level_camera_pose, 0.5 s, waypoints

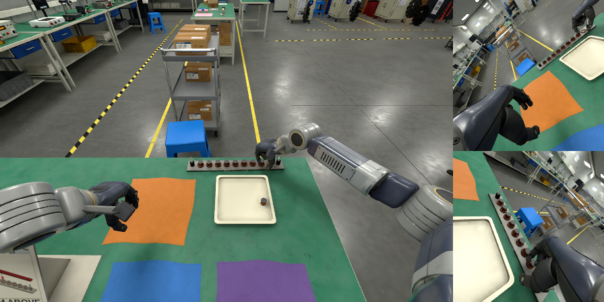R 141 553 516, -1 100 0, -58 -1 81, 15, tips 15 26 125, 15 68 126, 7 43 74, -10 40 66, -22 39 59. L -240 438 241, 0 100 0, 0 0 -100, 42, tips 15 -18 125, 23 -75 125, 6 -75 125, -10 -40 66, -21 -39 60. Base. Head 0 43. Camera 611, 0 68 73, 100 0 0
R535638379499600500442499581015t500500500i500500500m500500500r500500500l500500500 L440610310500600500500500400042t500500500i500500500m500500500r500500500l500500500 B500500500 E500500

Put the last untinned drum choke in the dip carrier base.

R533641348500600499463501593015m500499499l500499500 E501500
